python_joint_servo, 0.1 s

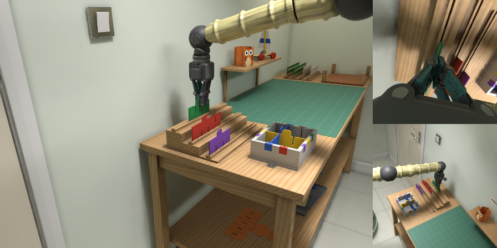R joints 105 -3 55 50 -54 -75 -85, 941 128 137, 0 0 -100, -80 -61 0, 2. Torso joints 574. Camera -50 469 441, 90 -25 -35, -28 -96 -3
arm.servo_j([1.832, -0.047, 0.957, 0.867, -0.947, -1.300, -1.478])
arm.gripper.move(0.002)
torso.move(0.574)

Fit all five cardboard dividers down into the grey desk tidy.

arm.servo_j([1.838, -0.046, 0.958, 0.868, -0.943, -1.305, -1.479])
arm.gripper.move(0.000)
